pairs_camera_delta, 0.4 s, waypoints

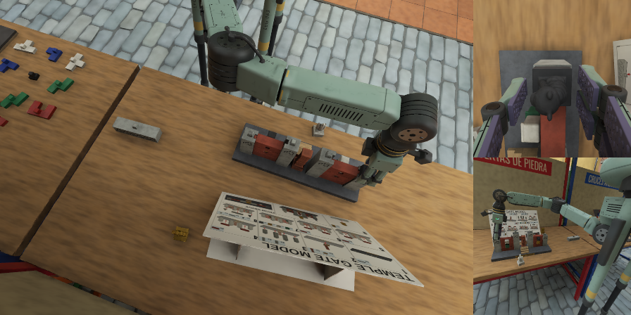R 356 35 666, 15 43 89, -34 87 -36, 49. Base. Camera 761, 5 -36 -93

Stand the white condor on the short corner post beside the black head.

position x=-1 y=-39 z=-69 rotation rx=+1.0 ry=+1.2 rz=+4.7 | base forward=+0 left=+0 turn_left=+0.0
